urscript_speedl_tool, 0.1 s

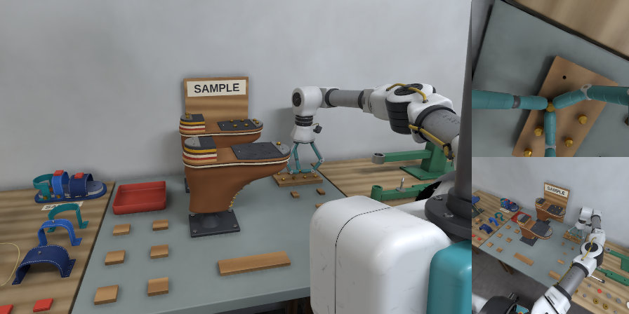R 231 489 993, 0 100 0, 10 0 -99, 9, tips 0 -11 167, 9 5 167, -10 5 167. Base. Camera 485, 0 38 93, 100 0 0

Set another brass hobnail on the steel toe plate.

speedl(in_tool([-0.015, 0.020, -0.075, 0.00, 0.00, 0.00]), a=5)
rq_move(255)
set_thumb([0.000, 0.000, 0.000])
set_index([0.000, 0.000, 0.000])
set_middle([0.000, 0.000, 0.000])
set_base([0.000, 0.000, 0.00])
